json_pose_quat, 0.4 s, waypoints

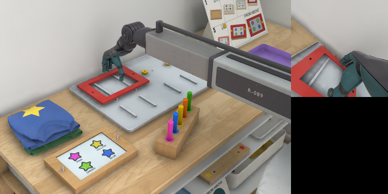R 883 -14 70, -5 0 -100, 100 0 -5, 82, tips 15 -1 122, 21 96 121, 4 97 123, -12 97 120, -28 95 101. Base. Camera -115 811 842, 58 -59 -56, -70 -72 3
{"arm": {"position": [0.883, -0.014, 0.070], "rotation": [0.020, -0.706, -0.707, 0.018], "gripper": 0.082, "thumb": [0.015, -0.001, 0.122], "index": [0.021, 0.096, 0.121], "middle": [0.004, 0.097, 0.123], "ring": [-0.012, 0.097, 0.120], "little": [-0.028, 0.095, 0.101]}, "base": [0.000, 0.000, 0.000]}

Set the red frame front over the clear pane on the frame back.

{"arm": {"position": [0.883, -0.014, 0.056], "rotation": [0.013, -0.708, -0.706, 0.018], "gripper": 0.083, "ring": [-0.012, 0.098, 0.120]}}
